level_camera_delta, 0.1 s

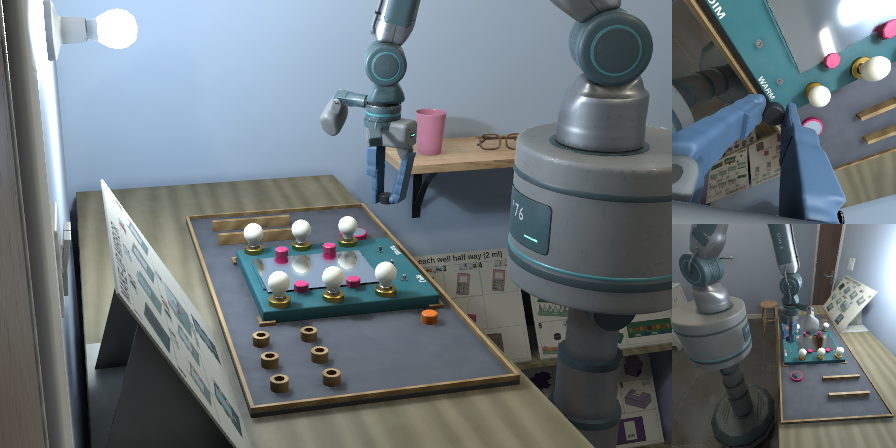R 89 529 1645, 0 100 2, -86 -1 51, 24. Base. Camera 663, 0 34 94, 100 -1 0

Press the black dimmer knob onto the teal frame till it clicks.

R507504445498478500491 B500500500
